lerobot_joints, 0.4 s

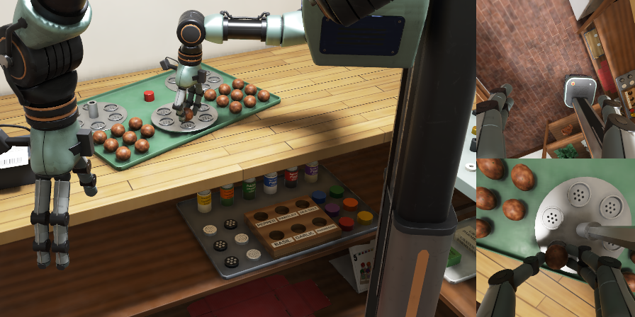R joints -7 31 101 28 -86 115, 410 -401 920, 12 -4 -99, -33 -94 0, 28, tips 0 -23 145, 12 23 146, -12 22 147. L joints -33 138 119 116 -38 121, 417 365 1154, 0 0 -100, 0 -100 0, 126, tips 0 75 145, 12 -74 147, -12 -74 147. Torso joints 894. Base. Camera 143 951 1620, 8 -85 -52, -100 -9 -1
{"right_j1.pos": -7.2, "right_j2.pos": 31.3, "right_j3.pos": 100.7, "right_j4.pos": 27.8, "right_j5.pos": -85.6, "right_j6.pos": 115.0, "right_grip.pos": 22, "right_thumb_x.pos": 0.0, "right_thumb_y.pos": -22.6, "right_thumb_z.pos": 145.3, "right_index_x.pos": 11.5, "right_index_y.pos": 22.8, "right_index_z.pos": 146.4, "right_middle_x.pos": -11.5, "right_middle_y.pos": 22.1, "right_middle_z.pos": 146.6, "left_j1.pos": -33.3, "left_j2.pos": 138.1, "left_j3.pos": 119.2, "left_j4.pos": 116.4, "left_j5.pos": -38.5, "left_j6.pos": 121.4, "left_grip.pos": 100, "left_thumb_x.pos": 0.0, "left_thumb_y.pos": 75.1, "left_thumb_z.pos": 145.4, "left_index_x.pos": 11.5, "left_index_y.pos": -74.1, "left_index_z.pos": 146.5, "left_middle_x.pos": -11.5, "left_middle_y.pos": -74.1, "left_middle_z.pos": 146.5, "t1.pos": 894.1, "forward.pos": 0.0, "left.pos": 0.0, "turn_left.pos": 0.0}

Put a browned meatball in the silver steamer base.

{"right_j1.pos": -7.7, "right_j2.pos": 32.0, "right_j3.pos": 100.1, "right_j4.pos": 28.5, "right_j5.pos": -84.6, "right_j6.pos": 115.3, "right_grip.pos": 10, "right_thumb_x.pos": 0.0, "right_thumb_y.pos": -14.5, "right_thumb_z.pos": 143.1, "right_index_x.pos": 11.5, "right_index_y.pos": 16.0, "right_index_z.pos": 144.6, "right_middle_x.pos": -11.5, "right_middle_y.pos": 16.4, "right_middle_z.pos": 145.2, "left_j1.pos": -33.2, "left_j2.pos": 138.1, "left_j3.pos": 119.3, "left_j4.pos": 116.3, "left_j5.pos": -38.5, "left_j6.pos": 121.6, "left_grip.pos": 100, "left_thumb_x.pos": 0.0, "left_thumb_y.pos": 75.2, "left_thumb_z.pos": 145.4, "left_index_x.pos": 11.5, "left_index_y.pos": -74.1, "left_index_z.pos": 146.5, "left_middle_x.pos": -11.5, "left_middle_y.pos": -74.1, "left_middle_z.pos": 146.5, "t1.pos": 894.1, "forward.pos": 0.1, "left.pos": 0.0, "turn_left.pos": 0.0}
